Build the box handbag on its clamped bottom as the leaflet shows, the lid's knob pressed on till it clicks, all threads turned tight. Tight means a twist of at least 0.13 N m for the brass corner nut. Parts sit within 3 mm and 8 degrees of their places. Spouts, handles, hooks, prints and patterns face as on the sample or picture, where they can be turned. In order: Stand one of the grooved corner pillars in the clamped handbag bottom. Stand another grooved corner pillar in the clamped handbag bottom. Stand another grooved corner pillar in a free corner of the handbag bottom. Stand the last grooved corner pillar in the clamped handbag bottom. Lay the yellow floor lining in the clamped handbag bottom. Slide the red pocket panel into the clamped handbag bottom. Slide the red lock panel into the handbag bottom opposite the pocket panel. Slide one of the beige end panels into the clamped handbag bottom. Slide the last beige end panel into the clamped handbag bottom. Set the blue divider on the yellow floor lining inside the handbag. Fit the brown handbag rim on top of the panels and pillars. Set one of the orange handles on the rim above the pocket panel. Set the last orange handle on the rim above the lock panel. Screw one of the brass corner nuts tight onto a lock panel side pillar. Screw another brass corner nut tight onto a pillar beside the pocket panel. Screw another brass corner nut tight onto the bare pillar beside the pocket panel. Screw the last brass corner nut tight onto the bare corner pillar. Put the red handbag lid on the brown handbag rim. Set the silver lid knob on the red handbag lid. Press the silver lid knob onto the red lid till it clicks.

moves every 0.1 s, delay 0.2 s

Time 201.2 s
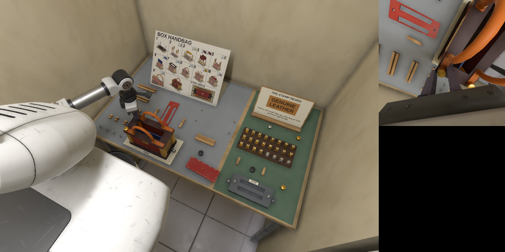C557 R428718411499600499535499406025e362658350

R500500500500444500500
R500500500500444499500
R500499500500444500500
R500500500500444500500
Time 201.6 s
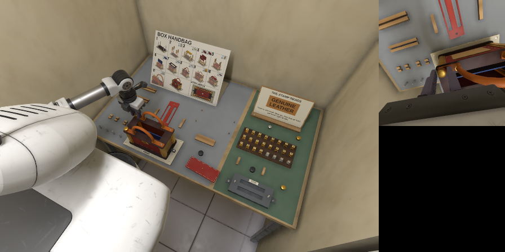C557 R428718411499600500591501460025e362655350

R501500500500444500500
R500500500500444500500e501495500
R500500500500444500500
R500500500500444500500
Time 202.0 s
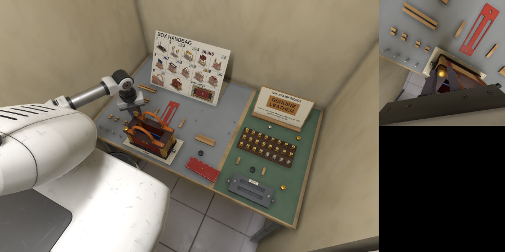C557 R428718411499600499589501546025e363651350

R500500500500444500500
R500500500500444500500
R500500500500444500500
R500500500500448500475
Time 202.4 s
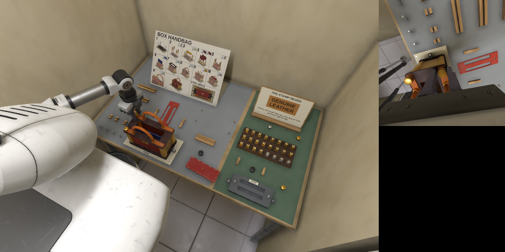C557 R428718411499600499539501592025e364648350

R500500500500470500500
R500500500500496500500
R500500500500525500500
R500500500500545500500e497513501
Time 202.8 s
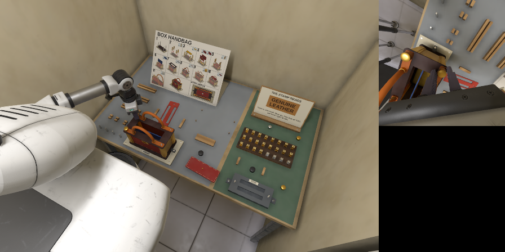C557 R428718411499600499475500597019e365644350

R500500500500555500500
R500500500500556500500
R500499500500556500500
R500499500500556500500
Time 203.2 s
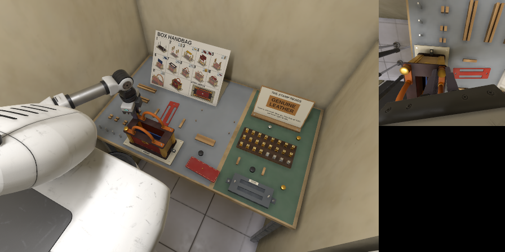C557 R428718411499600500535501593018e364649350

R500499500500556500500
R500499500500556500500
R500499500500556500500
R500499500500556500500e499510501
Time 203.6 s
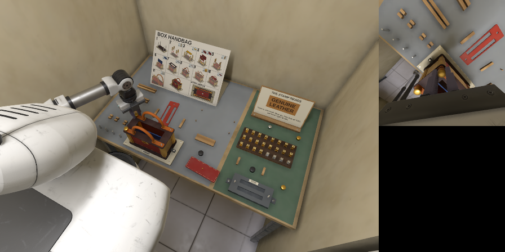C557 R428718412499600500587501550018e363651350

R500499500500556500500
R500499500500556500500
R500499500500556500500
R500499500500556500500
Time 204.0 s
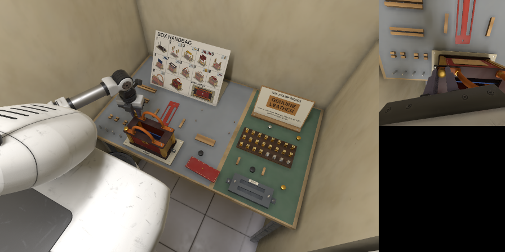C557 R428718412500600500593500464018e362656350

R500499500500556500500
R500499499500556500500
R500499499500556500500
R500499499500557500500e499508500
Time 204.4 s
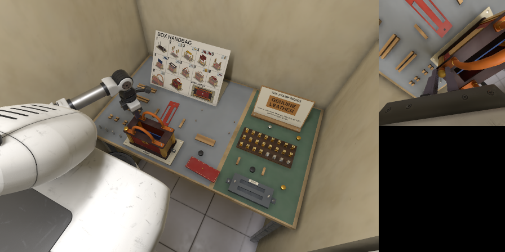C557 R428718412500600499549500413018e362657350

R500499500500557500500
R500499500500556500500
R500499500500556500500
R500499499500556500500
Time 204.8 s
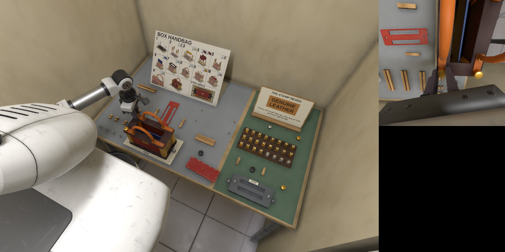C557 R428718412500600499462499407018e362661351

R500499499500556500500
R500499499500556500500
R500499499500556500500
R500499499500556500500
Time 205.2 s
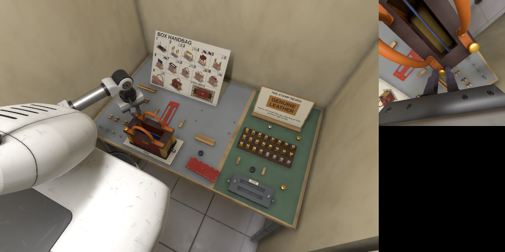C557 R428718412500600499408499461018e362662351

R500499499500556500500e500506500
R500499499500553500500
R500499499500535500500
hold
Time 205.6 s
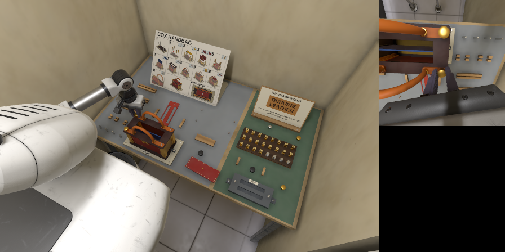C557 R428718412499600499404500529018e362664351

hold
R500499499500500500500
hold
R500499499500499500510
R500499499500496500507
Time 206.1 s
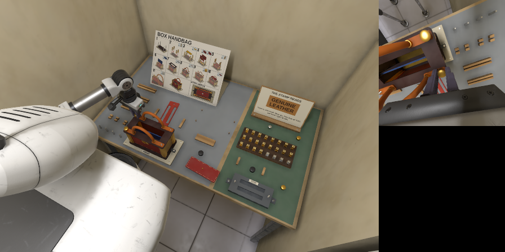C557 R428718412499600499418500557018e362665351

R500499499500489500500
R500499499500472500500
R500500500500455500500
R500500501500445500500
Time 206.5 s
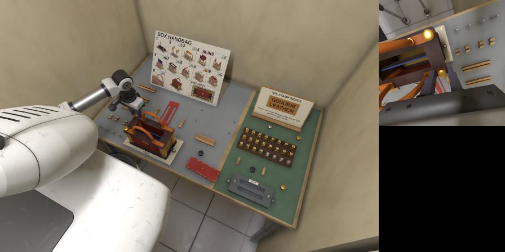C557 R428718411499600500409500542025e362664351

R500500501500444500500
R500500500500444500500
R500500500500444500500
R500500500500444500500
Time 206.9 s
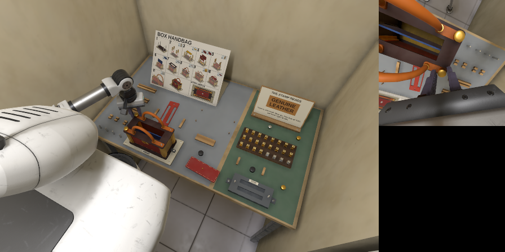C557 R428718411499600500403499475025e362662351

R500500500500444500500e500498500
R500500500500444499500
R500500500500444499500
R500500500500444500500
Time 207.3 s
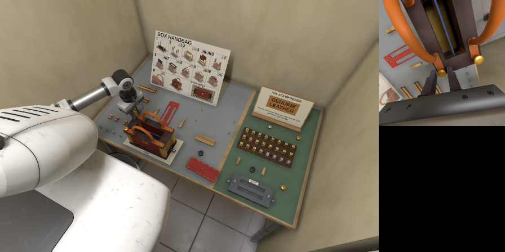C557 R428718411499600499449499414025e362660351

R500500500500444500500
R500500500500444500500
R500500500500444500500
R500500500500444500500
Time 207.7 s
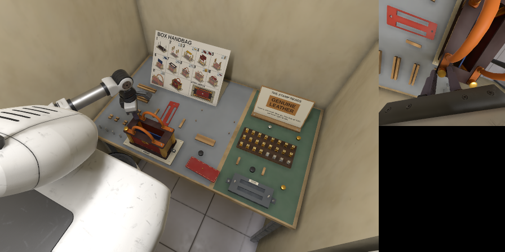C557 R428718411500600499526499403025e362658350

R500500500500444500500
R500500500500444500500
R500500500500444500500
R500499500500444500500
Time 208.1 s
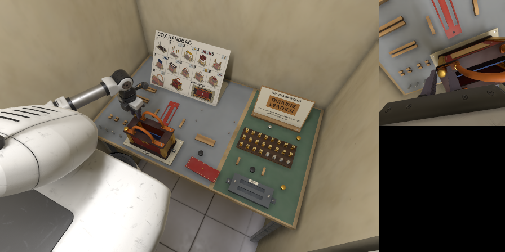C557 R428718411500600499591500459025e363653350

R500500500500444500500e502493500
R500500500500444500500
R500500500500444500500
R500500500500444500500
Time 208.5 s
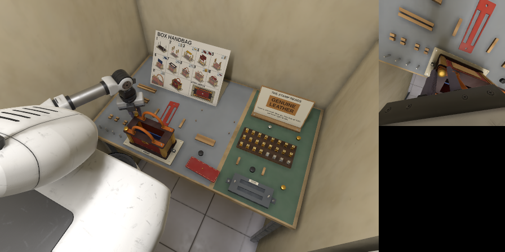C557 R428718411500600499596501527025e363650350

R500500500500444500500
R501500500500444500500
R500500500500444500500
R500500500500444500500e503489499
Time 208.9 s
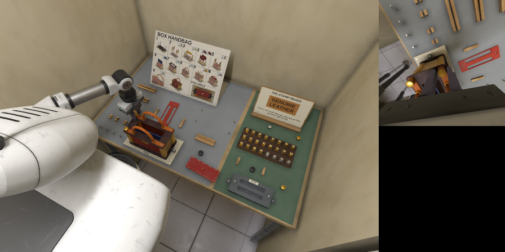C557 R428718411500600499540501592025e365644349

R500499500500448500475
R500500500500469500500
R500500500500496500500
R500500500500525500500
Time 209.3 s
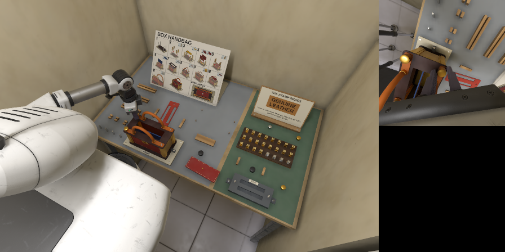C557 R428718411499600499475500597025e366639349

R500500500500544500500
R500500500500554500500
R500500500500556500500
R500500500500556500500e496515501
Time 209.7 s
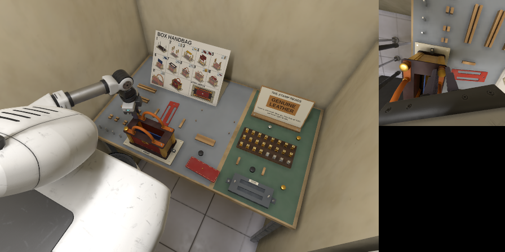C557 R428718411499600499516501599018e366641349

R500500500500555500500
R500500500500555500500
R500500500500555500500
R500500500500556500500
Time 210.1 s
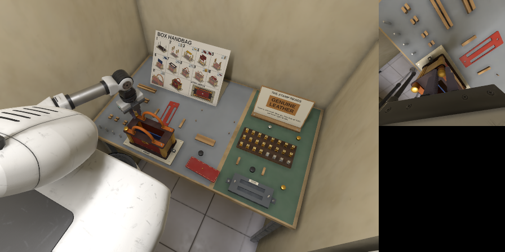C557 R428718411500600499586501551018e364648349

R500500500500556500500
R500500500500555500500
R500500500500555500500
R500500500500556500500e498513501
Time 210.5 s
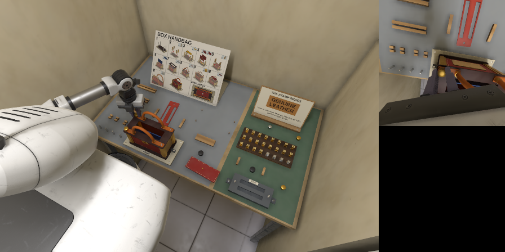C557 R428718411500600499599500485018e363651350

R500500500500556500500
R500500500500556500500
R500500500500556500500
R500500500500556500500
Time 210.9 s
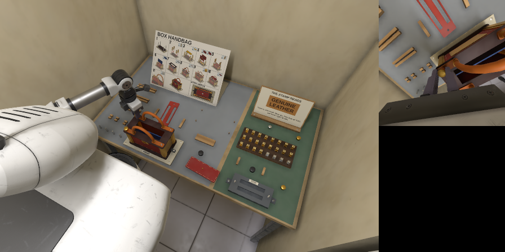C557 R428718411500600499560500420018e362656350

R500500500500556500500
R501500500500556500500
R501500500500557500500
R500500499500557500500
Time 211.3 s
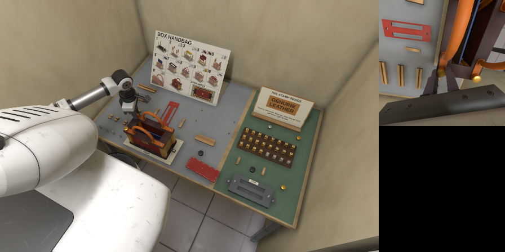C557 R428718412500600499486499401019e362658350

R500500500500557500500
R500500500500556500500
R500500500500555500500
R500500500500556500500
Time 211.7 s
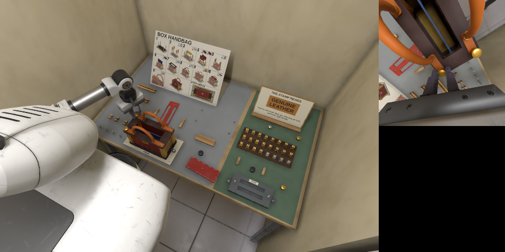C557 R428718411500600499415499448019e362661351

R500500500500553500500
R500500500500535500500
hold
R500500500501503500500
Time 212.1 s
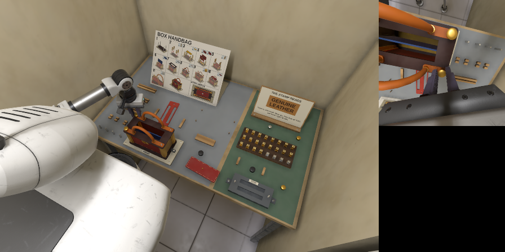C557 R428718411500600499401500512019e362663351

hold
hold
R500500500500513500500
R500500500500525500500
